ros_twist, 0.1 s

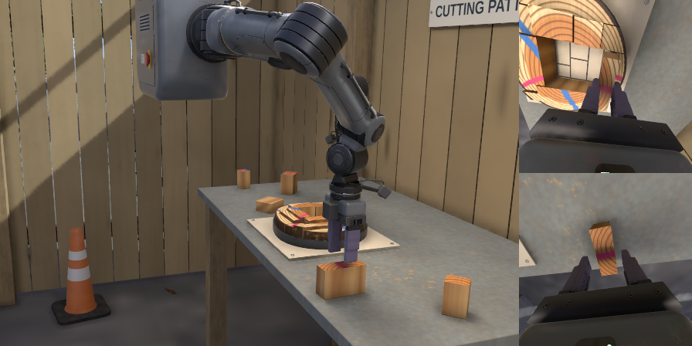R 250 -420 98, 0 0 -100, 2 -100 0, 57. L 480 -41 134, 0 0 -100, 100 -3 0, 24. Base. Camera -337 -1415 520, 36 91 -21, 93 -36 1

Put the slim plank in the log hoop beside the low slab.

right_twist: {linear: {x: 0.000, y: 0.001, z: -0.066}, angular: {x: 0.00, y: 0.00, z: 0.00}}
right_gripper: {position: 0.057}
left_twist: {linear: {x: 0.000, y: -0.001, z: -0.113}, angular: {x: 0.00, y: 0.00, z: 0.00}}
left_gripper: {position: 0.016}
cmd_vel: {linear: {x: 0.000, y: 0.000}, angular: {z: 0.00}}
